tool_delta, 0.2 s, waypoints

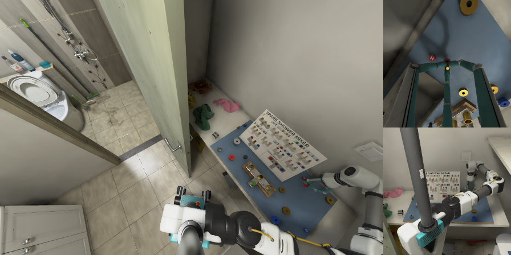R 755 908 105, 0 100 0, -71 0 -71, 6, tips 0 -8 198, 9 5 199, -8 5 199. Base. Camera 1832, -1 86 51, 100 1 0

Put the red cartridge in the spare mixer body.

R488510472500500500494t500511496i483491493m516491493 B500500500
